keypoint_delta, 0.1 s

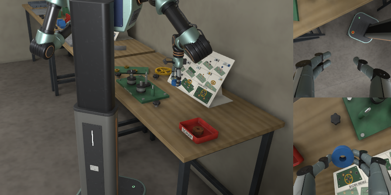R 186 683 1577, 0 100 0, -12 0 99, 45, tips 0 -31 145, 12 31 147, -12 31 147. L -382 646 1784, 0 100 0, 6 0 -100, 55, tips 0 37 145, 12 -35 147, -12 -36 147. Base. Camera 1687, 1 45 89, 100 -3 0

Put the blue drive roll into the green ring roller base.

R499499501498499514501499485t500525491i500479494m500479494 L499500501500501495499501504t500501500i500499500m500500500 B518527567
